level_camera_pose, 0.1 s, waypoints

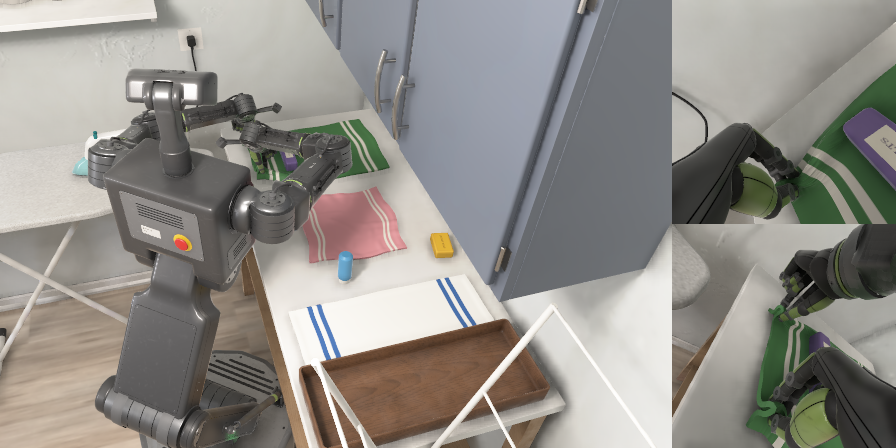R -194 1198 1543, 14 99 1, -3 0 100, 0, tips 15 30 123, 23 46 124, 6 45 124, -10 40 63, -21 39 56. L -253 1199 1696, 0 100 1, 23 1 -97, 0, tips 15 -35 125, 24 -50 126, 6 -50 125, -10 -41 58, -21 -40 52. Base. Camera 1228, 2 68 73, 100 -4 0
R451799636514599501497500600000t500500500i500500500m500500500r500500500l500500500 L437800674500600501523501403000t500500500i500500500m500500500r500500500l500500500 B500500500

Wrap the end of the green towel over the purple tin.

Rt504535484i494484492m497484489r500500498l500500498 L436799674500600501523500403001t504461480i494519491m498518489
